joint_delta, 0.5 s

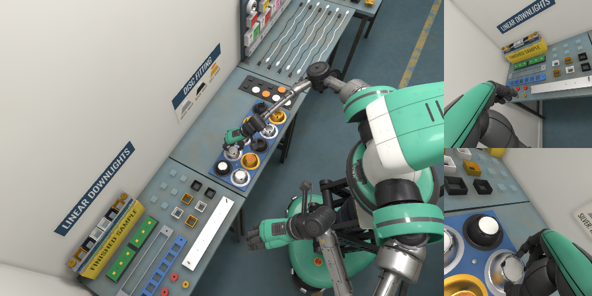R joints 52 61 -66 103 38 -54 51, 533 -263 51, 1 -1 -100, 100 1 1, 28, tips 15 17 124, 15 78 125, 6 44 72, -10 40 64, -21 39 58. L joints 76 61 -35 128 73 -106 53, 413 220 386, 0 0 -100, -100 0 0, 96, tips 15 12 123, 21 -106 124, 4 -106 125, -13 -107 122, -28 -104 102. Torso joints 290. Base. Camera 488 451 1318, 7 -49 -87, -100 -2 -7

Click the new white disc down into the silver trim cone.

R512493503491522486482494t500506500i500493500m500500503r500500503l500500502 B500500500
